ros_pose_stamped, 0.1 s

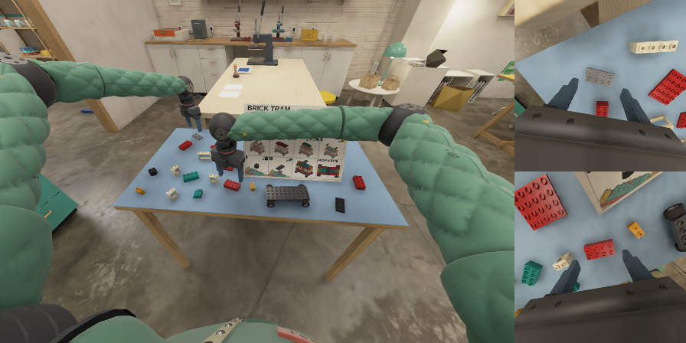R 604 164 67, 0 0 -100, -29 -96 0, 77. L 954 442 66, 0 0 -100, -53 -85 0, 77. Base. Head 6 43. Camera 147 13 540, 72 8 -69, 11 -99 0
right_pose: {position: {x: 0.6039, y: 0.1645, z: 0.0674}, orientation: {x: 0.990, y: -0.144, z: 0.000, w: 0.001}}
right_gripper: {position: 0.0770}
left_pose: {position: {x: 0.9536, y: 0.4424, z: 0.0661}, orientation: {x: 0.961, y: -0.275, z: 0.001, w: 0.002}}
left_gripper: {position: 0.0770}
base: {forward: 0.0000, left: 0.0000, turn_left: 0.000}
head: {pan: 0.107, tilt: 0.751}

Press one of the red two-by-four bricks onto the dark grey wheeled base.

right_pose: {position: {x: 0.6036, y: 0.1638, z: 0.0680}, orientation: {x: 0.990, y: -0.144, z: 0.000, w: 0.001}}
left_pose: {position: {x: 0.9537, y: 0.4425, z: 0.0662}, orientation: {x: 0.961, y: -0.275, z: 0.000, w: 0.002}}
base: {forward: -0.0001, left: 0.0001, turn_left: 0.000}
